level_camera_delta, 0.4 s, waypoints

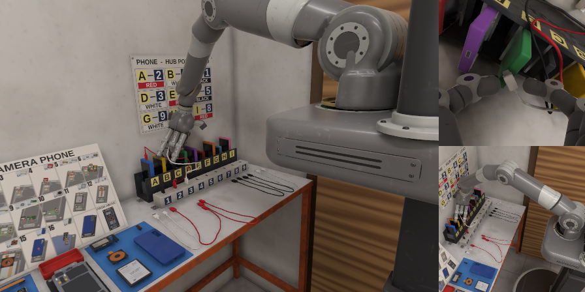R -193 324 1127, -25 95 18, -30 10 -95, 27, tips 0 -26 158, 30 119 162, 0 24 160, -30 125 157. Base. Camera 1267, -1 27 96, 100 4 0

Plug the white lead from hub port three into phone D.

R500502500500502500499t500500500i500505494m500500500r500500500 B500500500
